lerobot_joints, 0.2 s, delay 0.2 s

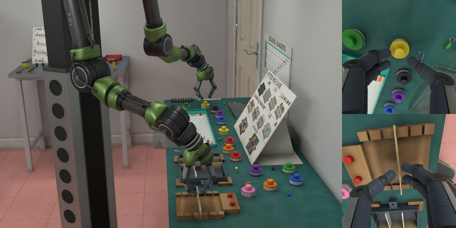R joints 7 4 76 31 -50 129, 531 -232 61, 0 0 -100, -86 -51 0, 10, tips 0 -14 146, 12 13 147, -12 13 147. L joints 91 8 72 34 -54 121, 127 689 67, 0 0 -100, 70 71 0, 28, tips 0 23 146, 12 -22 147, -12 -22 147. Torso joints 814. Base. Camera 1071 -1347 721, -47 83 -32, 87 48 -3
{"right_j1.pos": 7.1, "right_j2.pos": 3.6, "right_j3.pos": 75.9, "right_j4.pos": 31.0, "right_j5.pos": -49.9, "right_j6.pos": 128.5, "right_grip.pos": 8, "right_thumb_x.pos": 0.0, "right_thumb_y.pos": -14.3, "right_thumb_z.pos": 145.6, "right_index_x.pos": 11.5, "right_index_y.pos": 12.7, "right_index_z.pos": 147.0, "right_middle_x.pos": -11.5, "right_middle_y.pos": 13.0, "right_middle_z.pos": 146.6, "left_j1.pos": 90.6, "left_j2.pos": 7.7, "left_j3.pos": 72.0, "left_j4.pos": 34.3, "left_j5.pos": -54.5, "left_j6.pos": 120.6, "left_grip.pos": 23, "left_thumb_x.pos": 0.0, "left_thumb_y.pos": 23.4, "left_thumb_z.pos": 145.7, "left_index_x.pos": 11.5, "left_index_y.pos": -22.2, "left_index_z.pos": 146.9, "left_middle_x.pos": -11.5, "left_middle_y.pos": -22.0, "left_middle_z.pos": 146.9, "t1.pos": 814.2, "forward.pos": 0.0, "left.pos": 0.0, "turn_left.pos": 0.0}

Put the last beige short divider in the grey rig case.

{"right_j1.pos": 7.2, "right_j2.pos": 5.2, "right_j3.pos": 69.1, "right_j4.pos": 33.4, "right_j5.pos": -45.7, "right_j6.pos": 124.8, "right_grip.pos": 1, "right_thumb_x.pos": 0.0, "right_thumb_y.pos": -9.3, "right_thumb_z.pos": 145.6, "right_index_x.pos": 11.5, "right_index_y.pos": 6.7, "right_index_z.pos": 147.0, "right_middle_x.pos": -11.5, "right_middle_y.pos": 8.1, "right_middle_z.pos": 146.6, "left_j1.pos": 90.6, "left_j2.pos": 7.7, "left_j3.pos": 71.9, "left_j4.pos": 34.3, "left_j5.pos": -54.5, "left_j6.pos": 120.6, "left_grip.pos": 22, "left_thumb_x.pos": 0.0, "left_thumb_y.pos": 23.4, "left_thumb_z.pos": 146.0, "left_index_x.pos": 11.5, "left_index_y.pos": -22.3, "left_index_z.pos": 146.8, "left_middle_x.pos": -11.5, "left_middle_y.pos": -22.4, "left_middle_z.pos": 146.8, "t1.pos": 814.2, "forward.pos": 0.0, "left.pos": 0.0, "turn_left.pos": 0.0}
